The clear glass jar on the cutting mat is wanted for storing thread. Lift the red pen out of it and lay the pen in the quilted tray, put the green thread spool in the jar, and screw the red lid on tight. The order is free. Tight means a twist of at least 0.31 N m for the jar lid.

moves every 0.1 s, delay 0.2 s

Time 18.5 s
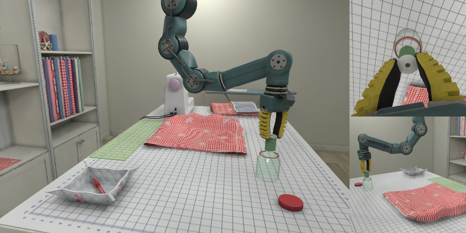C513 R577565436499600500405499468027e519522481

R500509500
hold
hold
hold
R500499500500500500540
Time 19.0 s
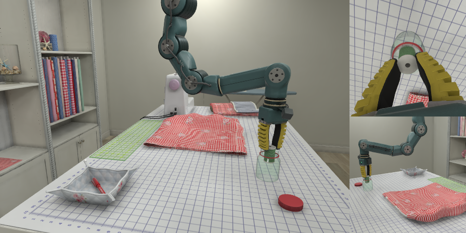C513 R577571436500600500405500468027e518523482

R500500500500500500540
R500500500500500500540
R500500500500500500540
R500500500500500500528
hold
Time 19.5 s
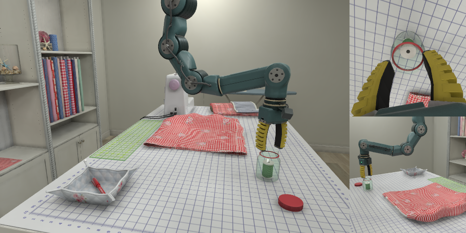C513 R577571436500600500405500468065e518523482

hold
hold
R501496496
R501489488500502500500
R501487475500503500500
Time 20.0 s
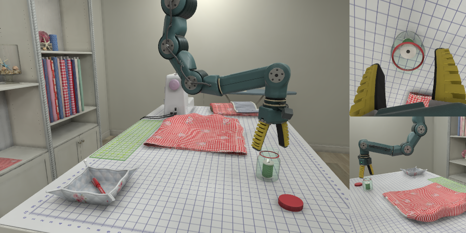C513 R577570435500600500405500468080e519523481

R501491461500504500500
R503497452500504500500
R503501450500504500500
R502503455500504500500e519484472
R501503461499503500500e515485475
